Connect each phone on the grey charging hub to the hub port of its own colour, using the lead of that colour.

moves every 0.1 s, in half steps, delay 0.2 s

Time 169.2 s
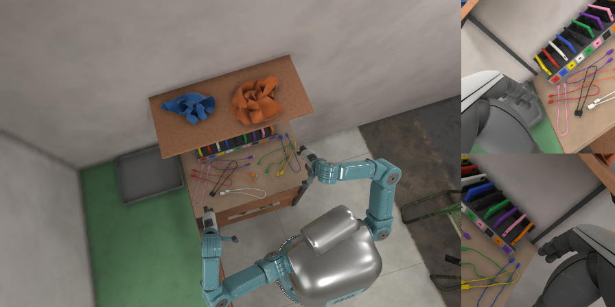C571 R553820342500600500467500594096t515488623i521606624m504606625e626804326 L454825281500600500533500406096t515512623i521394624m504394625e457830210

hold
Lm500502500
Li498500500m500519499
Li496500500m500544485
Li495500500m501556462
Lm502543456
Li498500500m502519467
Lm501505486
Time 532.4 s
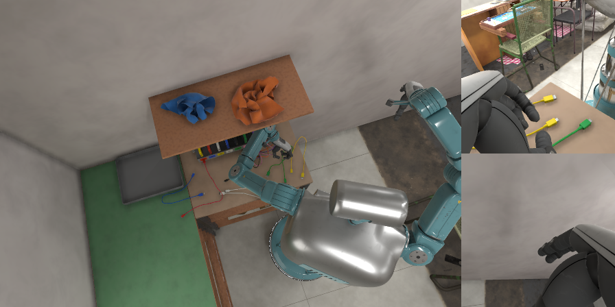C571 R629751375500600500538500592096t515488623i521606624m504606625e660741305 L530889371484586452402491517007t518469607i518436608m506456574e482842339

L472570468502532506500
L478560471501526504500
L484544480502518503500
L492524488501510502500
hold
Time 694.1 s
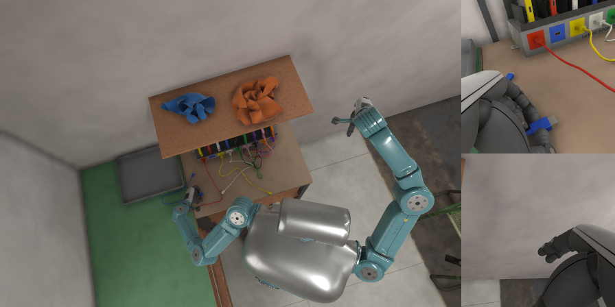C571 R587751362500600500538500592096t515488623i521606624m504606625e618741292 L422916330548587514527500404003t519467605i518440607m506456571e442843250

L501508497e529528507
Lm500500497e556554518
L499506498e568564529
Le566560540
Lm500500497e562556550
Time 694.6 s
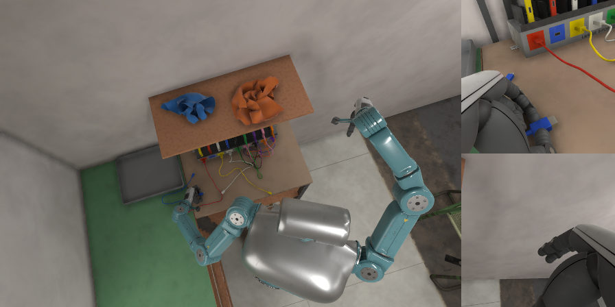C571 R587751362500600500538500592096t515488623i521606624m504606625e618741292 L422916330548587514527501404003t519467606i518440607m506456567e447848252

Le558552558
L498508497498500501500e553546565
Lm500499499e549538573
Le542532580
Le535526585
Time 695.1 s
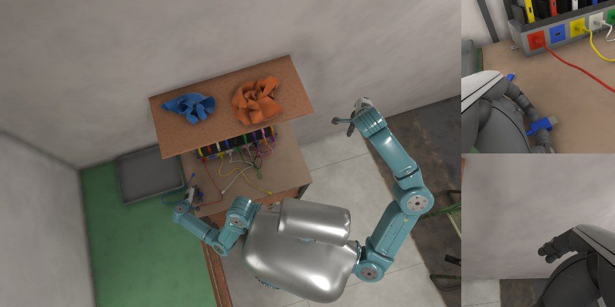C571 R587751362500600500538500592096t515488623i521606624m504606625e618741292 L422916330548587514526501404003t519467606i518440607m507456563e465864269

Le527518588
L498508497e520510590
Le514504592
L499508496e506496592
Le500488589
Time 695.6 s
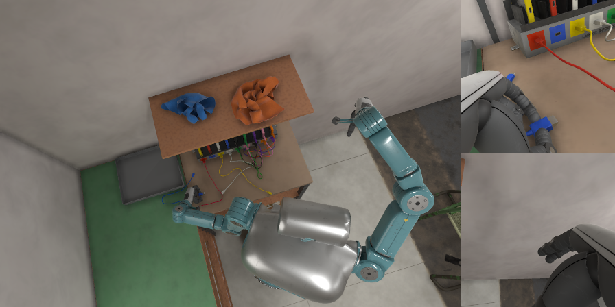C571 R587751362500600500538500592096t515488623i521606624m504606625e618741292 L422916330548587514526501403003t519467606i518440607m506455563e471868286

L499508496e493484579
L499506496e494490545
L499504496e498498511
L498500494e499502496
L497496495499498498500
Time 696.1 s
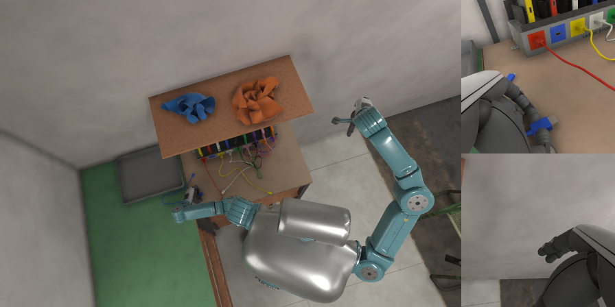C571 R587752362500600500538500592096t515488623i521606624m504606625e618741292 L422916331548587514526501403003t519467606i518440607m506455563e471866306

L494482499499494498500
L497468507500488500500t499495498i501505498
L519452521500468500500t499497499i501503499
L541440535500450500500
L554440545500438500500e617470585
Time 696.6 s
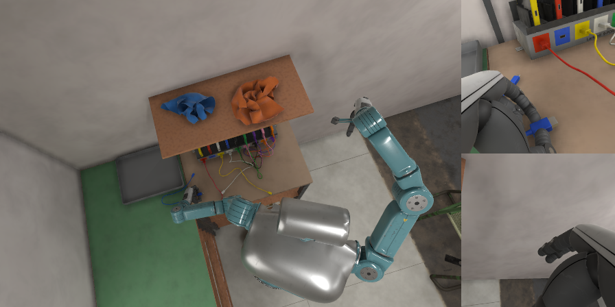C571 R587751362500600500538500592096t515488623i521606624m504606625e618741292 L422912331547587516533500405003t518466606i518440608m506455563e476866309

L556452547502432499500t500496498i500505497e618440611
L548484543502430499500t501495498e602410624
L540510541501430502500t501494497i501506496e579388625
L536516550499432503500t501493497i501507496e558364622
L534510561498432501500i502508496e547352603
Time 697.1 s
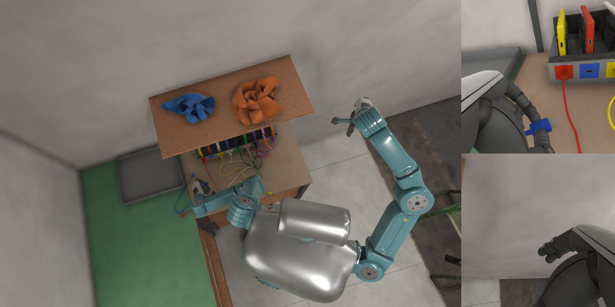C571 R587751362500600500538500592096t515488623i521606624m504606625e618741292 L434901343530586541580501440003t517466606i518440608m506455563e502848337

L530504569497432502500
L528504570497432502500e569386528
L525508573498436504500e562414509
L517514573499442503500e537440504
L504526570498456501500e508474504
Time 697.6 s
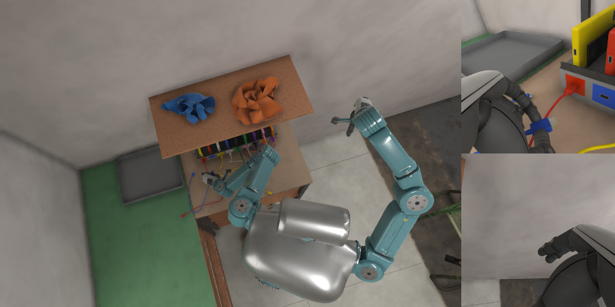C571 R587751362500600500538500592096t515488623i521606624m504606625e618741292 L440903358503587549600502491003t518466606i519440608m506455563e514820352

L492534563497472499500e491508501
L488528544499486498500e488516501
L492512527500494500500e491510501
L496502512t501495498i500505497e494504502
Lt501497499i500503498
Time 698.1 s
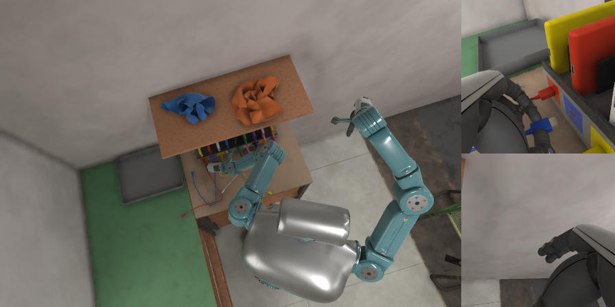C571 R587751362500600500538500592096t515488623i521606624m504606625e618741292 L440909374486588546597503525003t518466606i519440608m506455563e517815353

hold
hold
hold
hold
hold
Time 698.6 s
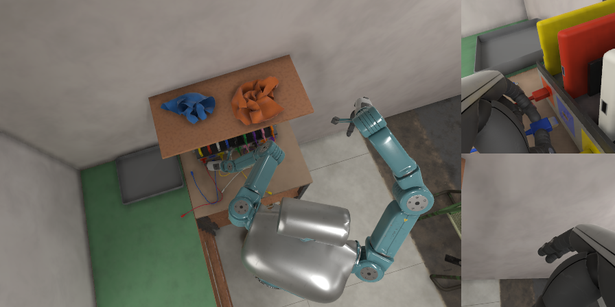C571 R587751362500600500538500592096t515488623i521606624m504606625e618741292 L440909376485588546597503526003t518467606i519440608m506455563e517815353

hold
hold
hold
hold
hold
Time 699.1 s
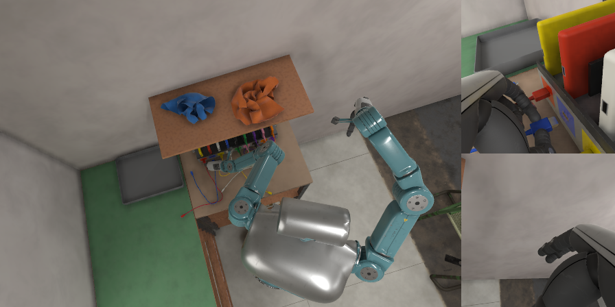C571 R587751362500600500538500592096t515488623i521606624m504606625e618741292 L440909376485588546597503526003t518467606i519440608m506455563e517815353

hold
hold
L498498504500496500500
L497498507500494500500
L498498508500494500500
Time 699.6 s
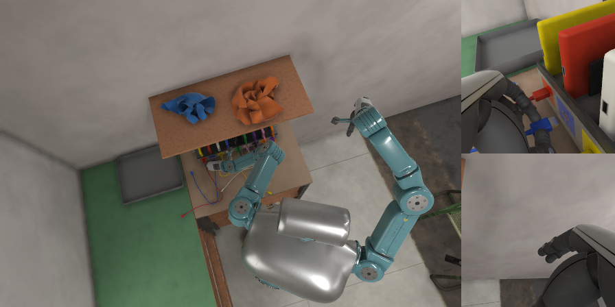C571 R587751362500600500538500592096t515488623i521606624m504606625e618741292 L440909376485588546597503526003t518467606i519440608m506455563e517815353

L498500508499494498500e500498500
L497500507e495496503
L497500507e495496503
L497500507e497498502
L499498506e495498503
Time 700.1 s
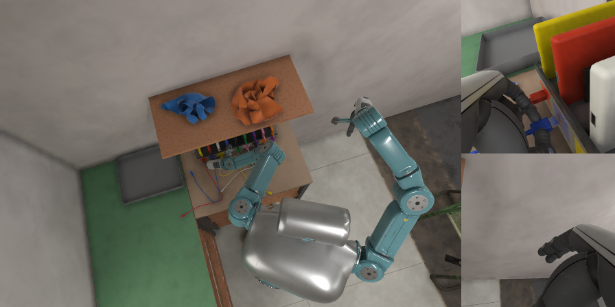C571 R587751362500600500538500592096t515488623i521606624m504606625e618741292 L439909378483588545595503530003t518467606i519440608m506455563e517815353

Le495500503
hold
hold
hold
L499500503t501495498i500505498m500500501e498500501
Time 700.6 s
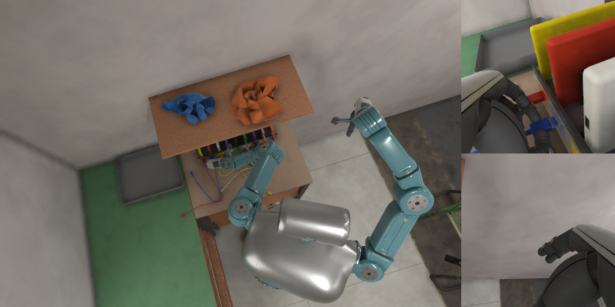C571 R587751362500600500538500592096t515488623i521606624m504606625e618741292 L439909379483588545595503530003t518467606i519440608m506455563e516815353

L499500506t501493497i501507497e497498502
L498498508501500502500e495498503
L497498509t502491496i502509496m500500499e493496504
L498500511503496498500t502489495i502510494e488490508
L499498510504492495500t502487494i502512493e485486510
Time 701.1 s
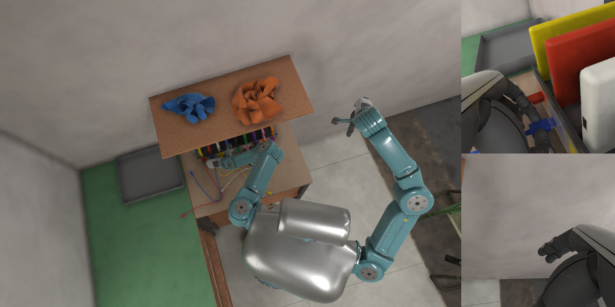C571 R587751362500600500538500592096t515488623i521606624m504606625e618741292 L439909379483588545595503530003t518466606i518440608m506455564e516814354

L498498511501504502500t502486493i502513492e485490510
L494500509498518511500t503484491i503515491e484498508
L497500509500512507500t503483491e487498506
L498498508502498499500e492492506
L499498510502494496500
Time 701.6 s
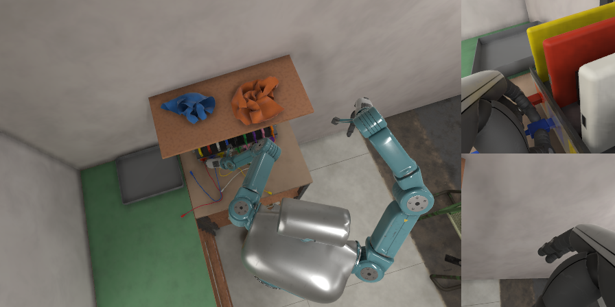C571 R587751362500600500538500592096t515488623i521606624m504606625e618741292 L438909379482587545596506527003t518466606i519440608m507455563e513812356

hold
hold
hold
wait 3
L495500511511506498500e501508497
L495502511517508496500e503518493
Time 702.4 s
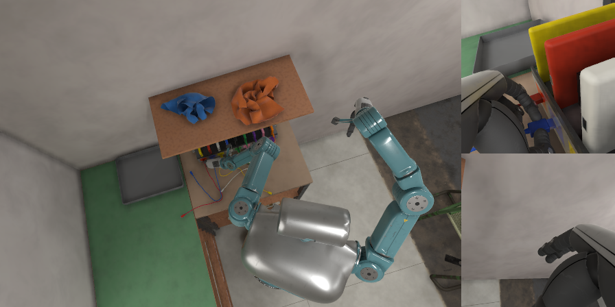C571 R587751362500600500538500592096t515488623i521606624m504606625e618741292 L438909379482587545595504530003t518466606i520440608m507455563e511811357

L498502511513500501500
L498498511503490508500
L493496512499484513500
L497500514t505484491i501516490
L505504511502500499500t503483491i501517490e498498501
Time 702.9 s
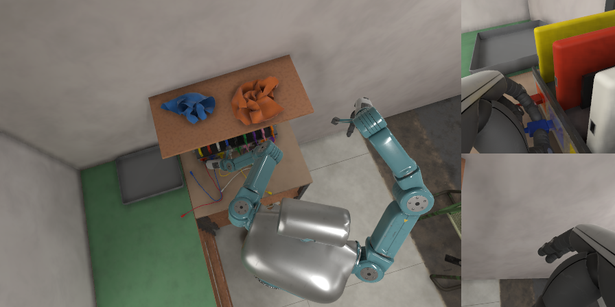C571 R587751362500600500538500592096t515488623i521606624m504606625e618741292 L438909380481584551595503531003t517466606i520440608m507455563e516817353

L501500509501508494500e445438558
L504500509501508494500e445442554
L505500511502506496500e473472525
L504500509e494494506
Le498500501
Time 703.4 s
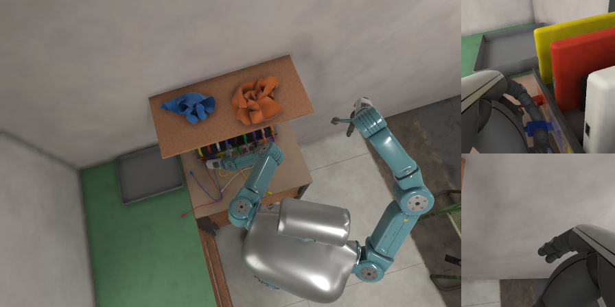C571 R587751362500600500538500592096t515488623i521606624m504606625e618741292 L438909380480584550595504532002t517465606i520440608m507455562e515815354

hold
L502500506t503485492i501516491
L504498502t502487493i500514492e495492503
L504498495t502488494i501513493e494488506
L504498488t502490495i502512494m500499500e498492504
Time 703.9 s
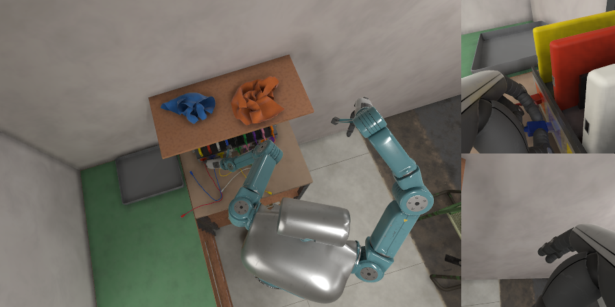C571 R587751362500600500538500592096t515488623i521606624m504606625e618741292 L438909380480584551595503531002t517465606i520440608m507455562e515815354

L503498486t502494497i502508496e501496502
Lt501496498i501506497e502498499
hold
hold
hold
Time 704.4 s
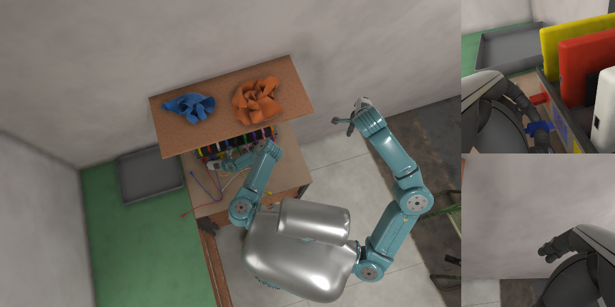C571 R587751362500600500538500592096t515488623i521606624m504606625e618741292 L439908378481584551595503531003t518466606i518440609m506455562e514813355

hold
Lm500500501
hold
Le522516486
Le537532473
Le538536467
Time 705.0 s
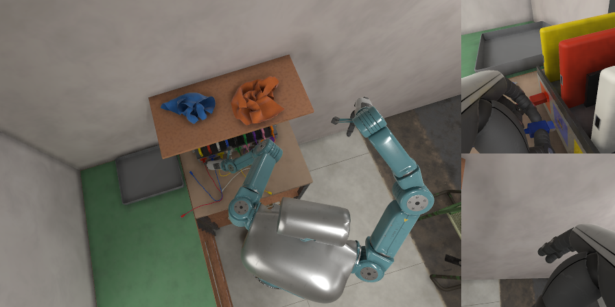C571 R587751362500600500538500592096t515488623i521606624m504606625e618741292 L439908378481584551595503531004t517466606i518440609m506455563e514813355

Le529528471
Le520524477
hold
Le513516484
hold
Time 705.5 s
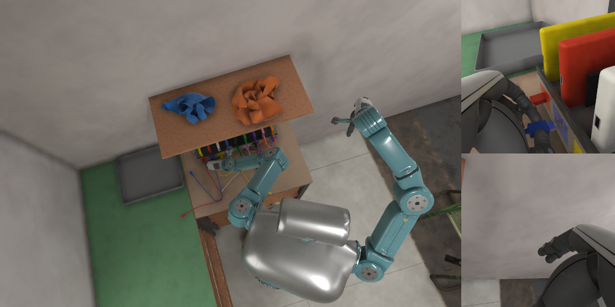C571 R587751362500600500538500592096t515488623i521606624m504606625e618741292 L439908378481584551595503531004t517466606i518440609m506455563e522821348

Le512516485
L499500503
Le508514487
hold
Le507514486
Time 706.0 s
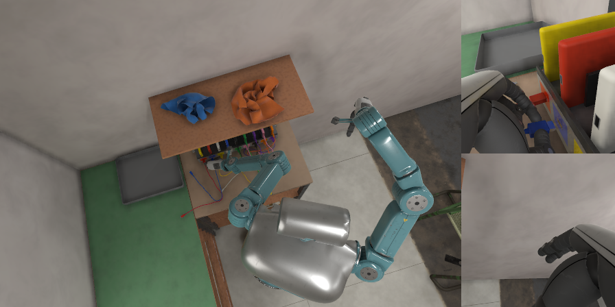C571 R587751362500600500538500592096t515488623i521606624m504606625e618741292 L439908378481584551595503531004t517466606i518440609m506455563e524824345

L500498500
Le507514486
hold
Le508516483
L500500500501500502500
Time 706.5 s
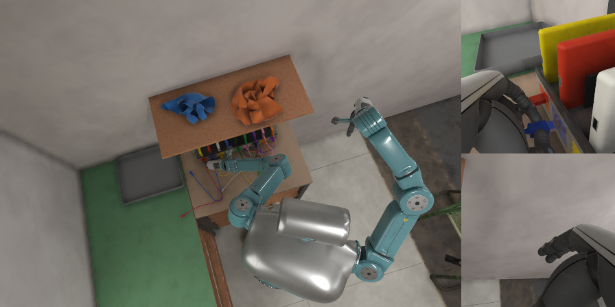C571 R587751362500600500538500592096t515488623i521606624m504606625e618741292 L439908378481584551595503531004t517466606i518440609m506455563e526827342

hold
hold
hold
hold
L500502500512500504500
L503502501523502506500e514548449
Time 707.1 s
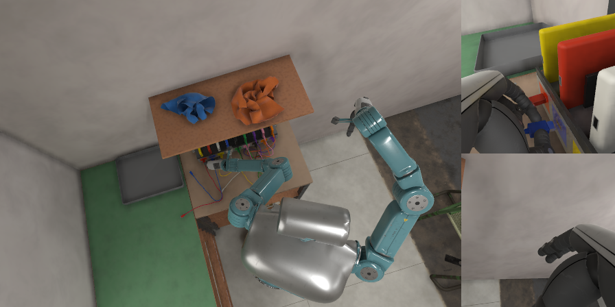C571 R587751362500600500538500592096t515488623i521606624m504606625e618741292 L439908378480583551595503531004t517466606i518440609m506455563e527829339

L506504501523504506500m500501500e511538459
L504502502518502505500e504516481
L501502502514500503500e500506493
L500502500514500503500e499506496
L500500500512500504500e499504498
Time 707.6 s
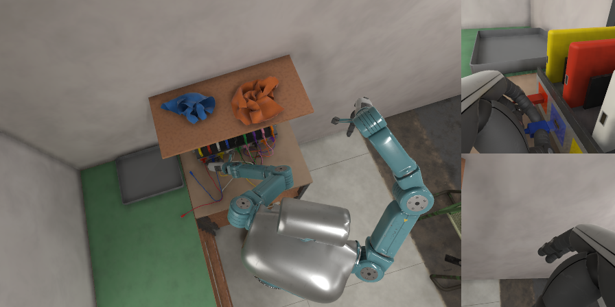C571 R587751362500600500538500592096t515488623i521606624m504606625e618741292 L439908379478573565595502530003t517466606i518440609m506455563e529836332

hold
L500500500
hold
hold
hold
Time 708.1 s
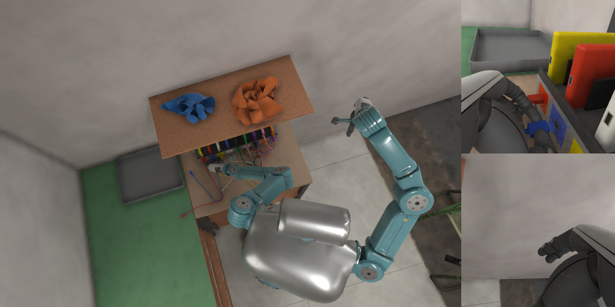C571 R587751362500600500538500592096t515488623i521606624m504606625e618741292 L439909379477569569595502530003t517466606i518440609m506455563e529837331

hold
L499498503
hold
L499498506
L497498507
L497498507
L499500506e498500504
L499500506e497500502
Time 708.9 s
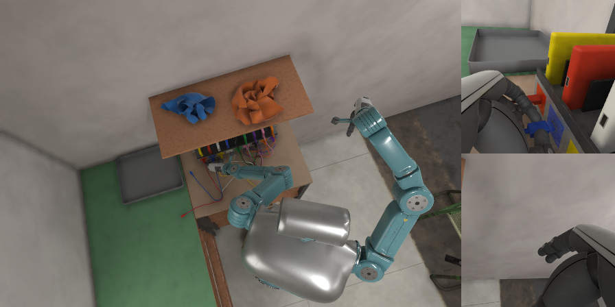C571 R587751362500600500538500592096t515488623i521606624m504606625e618741292 L439908380477569569595502530003t517466606i518440609m506455563e529837332

Lt501495498e497500502
Lt501494498i501507497
Lt501493497i501508496
Lt501492497
Lt502487494i502513493e498500504
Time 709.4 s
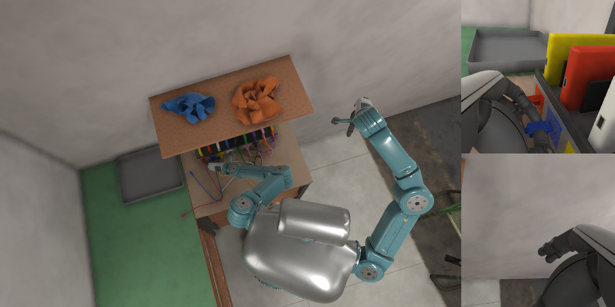C571 R587751362500600500538500592096t515488623i521606624m504606625e618741292 L439908381477569569595502530003t517466606i518440608m506455563e528836332

L498500504t503482490i504517489
L497500507503500501500i504518489e497502502
L497500509507498503500e497508492
L499500510507494500500
L502500511506490494500
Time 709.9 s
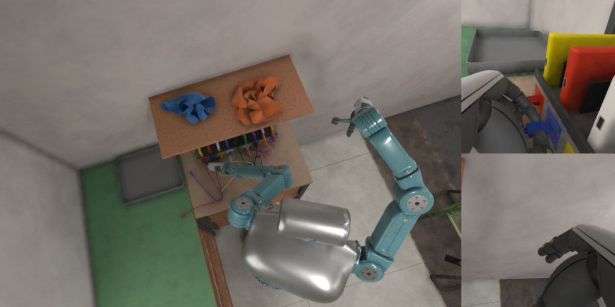C571 R587751362500600500538500592096t515488623i521606624m504606625e618741292 L439908381476568569595502531003t516466606i518440608m506455563e528837332

L501500512502496496500
L498500511498514508500e494508499
L497498509498518511500e493510497
L499498510499504503500e494492513
L501498512502494496500e496484519
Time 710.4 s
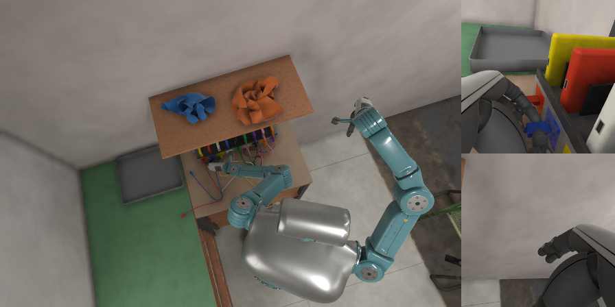C571 R587751362500600500538500592096t515488623i521606624m504606625e618741292 L439908381475566570595502532003t515466606i518440609m506455563e528837333

hold
hold
hold
L497498509503500493500
L498500511506498487500e471452561
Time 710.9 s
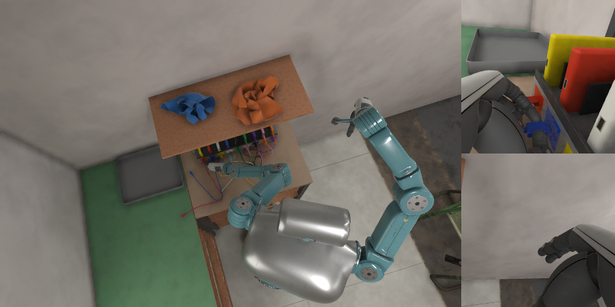C571 R587751362500600500538500592096t515488623i521606624m504606625e618741292 L439908381475566571595503531003t515466606i518440609m506455563e527835335

L499500510504496492500e481466539
L499498510501492502500e502498499
L491492508498490508500e519532461
L495496511500490507500e523554437
L494504509e502518484
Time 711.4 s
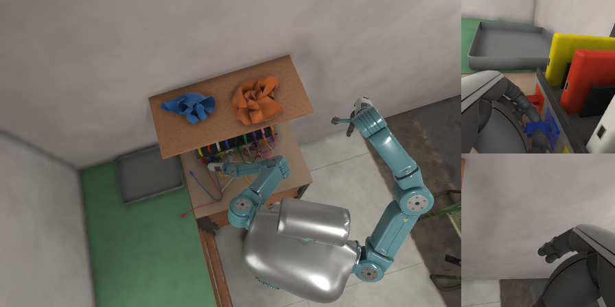C571 R587751362500600500538500592096t515488623i521606624m504606625e618741292 L438908381475566571594498535003t515466606i518440609m506455563e525830341

L497506509499494503500e465448567
L504502509e457424587
L504502509501502497500e472456548
L503502508500508493500
L502502506501506494500
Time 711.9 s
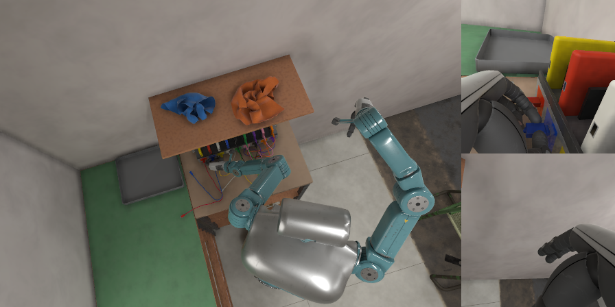C571 R587751362500600500538500592096t515488623i521606624m504606625e618741292 L438907382468565569591502541003t515466606i518441609m506455563e523827344

hold
hold
hold
Lt503486493i503514492
L501502504t501495498i501505498e494494509
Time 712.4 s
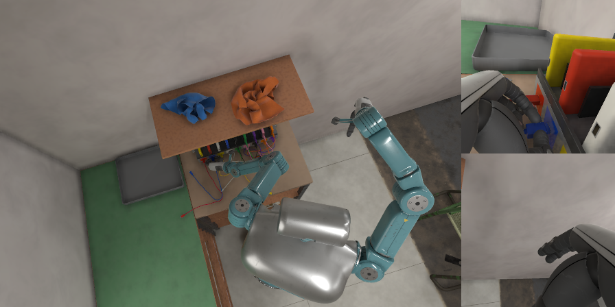C571 R587751362500600500538500592096t515488623i521606624m504606625e618741292 L439908382472566570593499537003t516467606i518441609m506455563e522826345

L502502503t500501500i500499500e489490512
L501502502497500499500t500502500e490488514
L503504493491502497500t500503500i500498500e486480519
L506504487484504494500t500504501i500498500e482466527
L508504480478506493500i500498500e479464526
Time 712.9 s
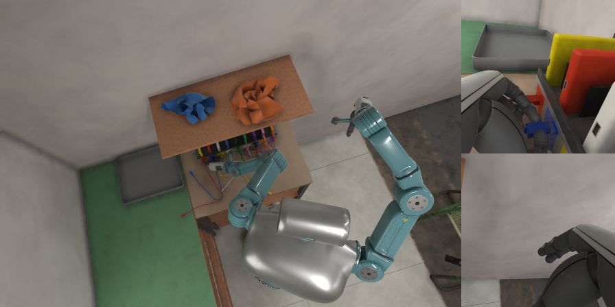C571 R587751362500600500538500592096t515488623i521606624m504606625e618741292 L439908382472566570593499537005t516467606i518439609m506455563e520824347

L509504477476508492500t498504501e486470519
L506504477476508492500e495478511
L504504481478506493500t501498500i500504499m500501511e497484507
L501502490485502496500t502495499i501506499e498490504
L499500498494500499500i501506499e498496504
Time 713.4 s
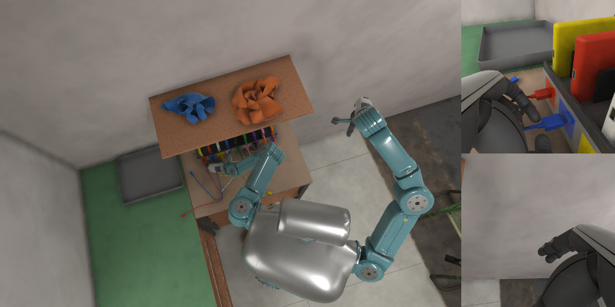C571 R587751362500600500538500592096t515488623i521606624m504606625e618741292 L441909376481580557595500532010t516471607i518437609m506456563e517817353

Lt501496500i501505500
Li500505500
L499500503t500498500i500505500
Lt500497500i500505500
Lt500497500i501505499
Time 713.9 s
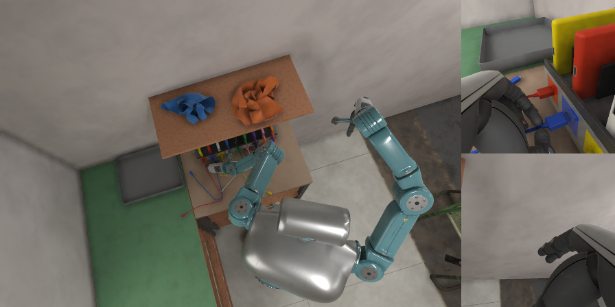C571 R587751362500600500538500592096t515488623i521606624m504606625e618741292 L441909375482583553595500531000t518465607i519446608m507457574e516815353

Lt500496500i500500499
Lt501498498i501503498
Lt501496497i501505497m500500498
Lm500500497
L500500500497502499500t500497498i500504498
